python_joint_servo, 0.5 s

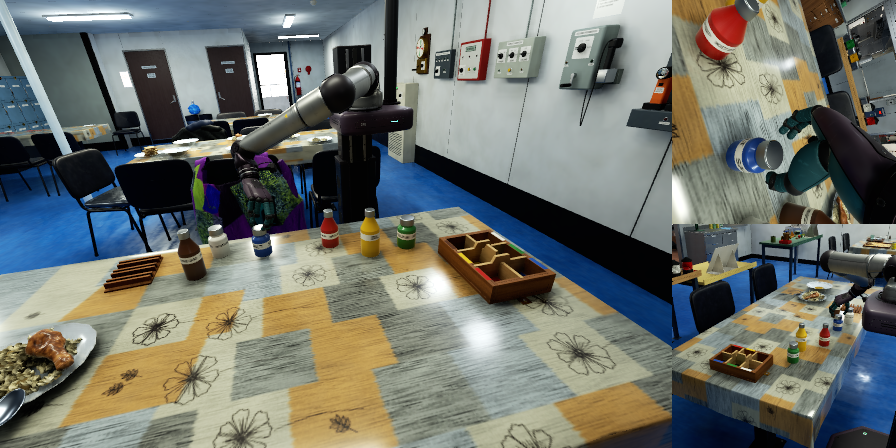R joints 29 94 -65 84 -55 -90 18, 366 -440 859, 19 -28 -94, 83 56 0, 58, tips 15 11 124, 23 84 125, 6 85 125, -10 40 66, -22 39 59. Torso joints 822. Base. Camera 1243 -358 1256, -88 16 -44, 21 98 -6
arm.servo_j([0.500, 1.647, -1.128, 1.463, -0.953, -1.576, 0.306])
arm.gripper.move(0.058)
arm.move_thumb(0.015, 0.011, 0.124)
arm.move_index(0.023, 0.084, 0.125)
arm.move_middle(0.006, 0.085, 0.125)
arm.move_ring(-0.010, 0.040, 0.066)
arm.move_little(-0.022, 0.039, 0.059)
torso.move(0.822)
base.move(0.000, 0.000, 0.000)

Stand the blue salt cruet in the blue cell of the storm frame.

arm.servo_j([0.510, 1.680, -1.107, 1.438, -0.927, -1.555, 0.291])
arm.gripper.move(0.061)
arm.move_thumb(0.015, 0.008, 0.124)
arm.move_ring(-0.010, 0.040, 0.067)
arm.move_little(-0.021, 0.039, 0.060)
torso.move(0.824)
